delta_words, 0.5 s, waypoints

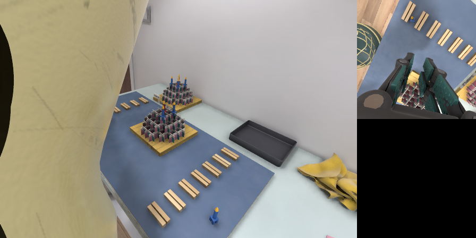R -252 235 604, 0 100 -1, 51 1 86, 22. Camera 1229, 3 53 85, 100 -6 0

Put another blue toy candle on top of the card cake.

R left 126 down 99 away 18 ccw 9 tipleft 1
